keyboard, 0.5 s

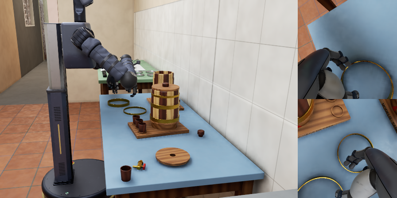R -125 444 1749, -30 86 42, 62 51 -60, 56, tips 15 11 124, 24 82 126, 7 83 125, -10 40 66, -21 39 60. L -229 468 1885, 24 82 -52, 33 -57 -75, 56, tips 15 -11 124, 24 -82 125, 6 -82 125, -10 -40 66, -21 -39 60. Base. Camera 559, 0 27 96, 100 -2 0

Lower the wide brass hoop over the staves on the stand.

R> a49 f37 w16 e14 j5 x1 L> a9 f15 w7 q2 j1
